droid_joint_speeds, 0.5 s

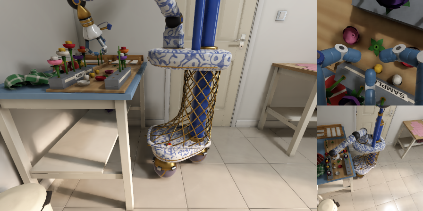R joints -59 55 -40 77 18 79 -56, 466 234 944, -19 -38 -90, 19 89 -42, 31, tips 0 -23 133, 20 12 132, -20 12 133. Torso joints 573. Base. Camera 167 1120 1015, -1 -92 -39, -100 1 1

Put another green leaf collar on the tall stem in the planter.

[0.01, -0.05, -0.09, 0.29, 0.31, -0.35, 0.32, 0.78, 0.000, 0.000, 0.000, 0.000, 0.000, 0.000, 0.000, 0.000, 0.000, -0.002, 0.000, 0.000, 0.000]
